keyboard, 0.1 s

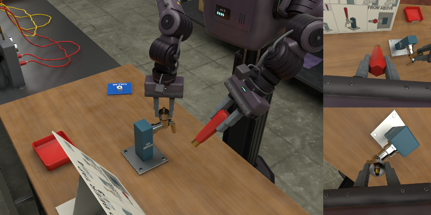R 10 661 835, 0 100 0, -100 0 6, 32. L 142 546 656, -61 79 -6, -34 -19 92, 30. Base. Camera 812, 0 61 79, 100 0 0

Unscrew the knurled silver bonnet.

R> q12 x32 L> x30
